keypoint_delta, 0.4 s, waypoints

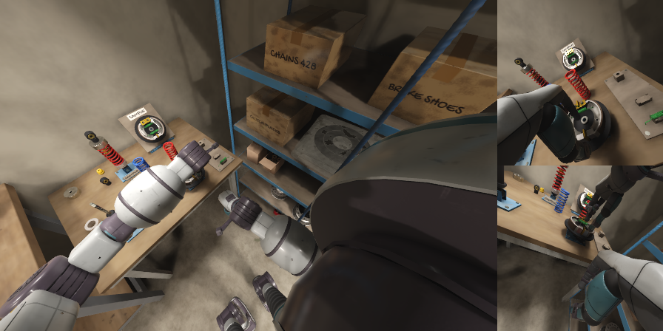R -88 740 272, -1 100 1, -51 -1 86, 19, tips 21 30 153, 23 85 155, 9 54 93. L -262 654 421, 1 100 0, 84 0 -55, 34, tips 21 -21 154, 21 -95 155, 9 -55 92. Base. Camera 1507, 0 82 57, 100 0 0

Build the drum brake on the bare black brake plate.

R500501500503499495498500503t500500500i501500500m500500500 L527484541492498469527503513t500500500i501499500m500500500 B500500500
